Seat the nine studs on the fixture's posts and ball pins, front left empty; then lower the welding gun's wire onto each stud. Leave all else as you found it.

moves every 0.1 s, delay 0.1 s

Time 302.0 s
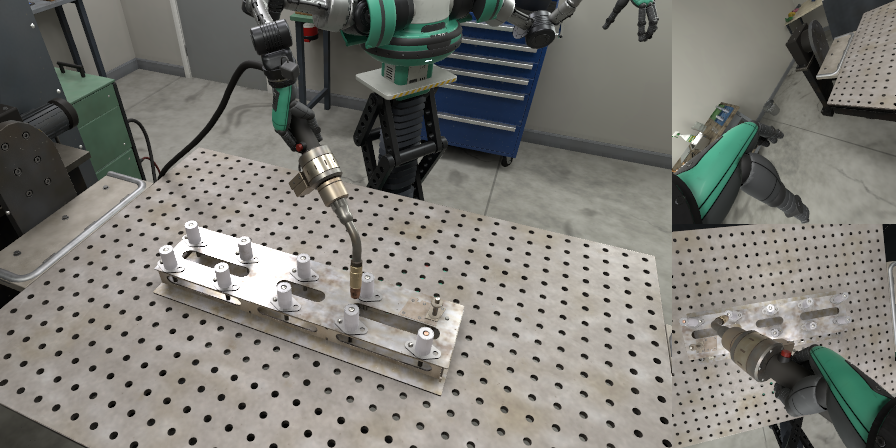C540 R493626472571567520438574472005t521547620i518579624m504556624r488561621l472565609e460579555 L712614603501600500449501586096t515512623i521394624m504394625r487393622l472396602e677634666

hold
hold
hold
hold
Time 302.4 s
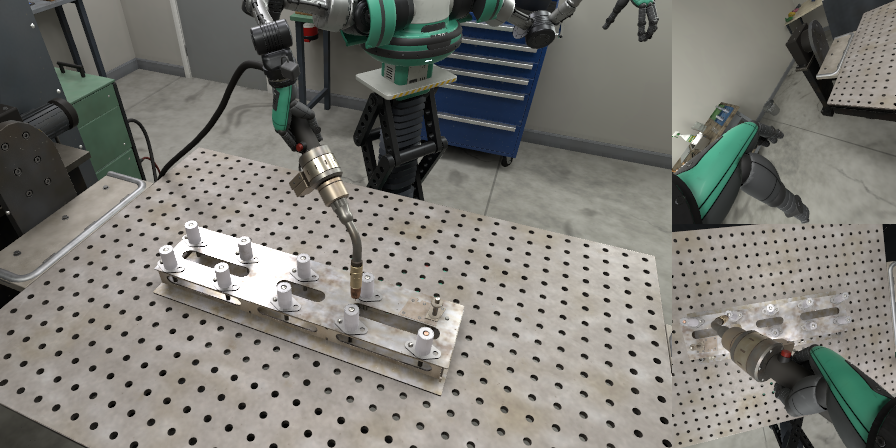C540 R493627472571567520438574472005t521547620i518579624m504556624r488561621l472565609e460579555 L712614603501600500449501586096t515512623i521394624m504394625r487393622l472396602e677634666

hold
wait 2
R500497498
R500501497
R501503497
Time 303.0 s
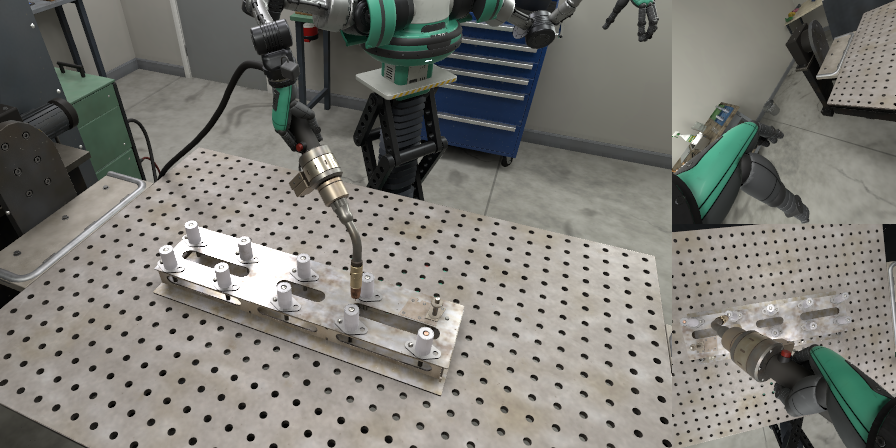C540 R492627471571567520438574472005t521547620i518579624m504556624r488561621l472565609e460579554 L712614603501600500449501586096t515512623i521394624m504394625r487393622l472396602e677634666

R501502498
R501500499
R500498501
hold
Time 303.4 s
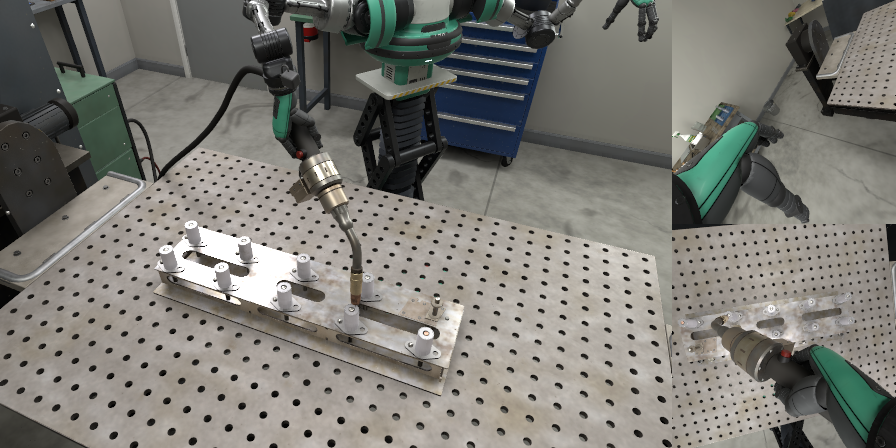C540 R493630470571567520438574472005t521547620i518579624m504556624r488561621l472565609e460581553 L712614602501600500449500586096t515512623i521394624m504394625r487393622l472396602e677634666

R500495501
hold
hold
hold
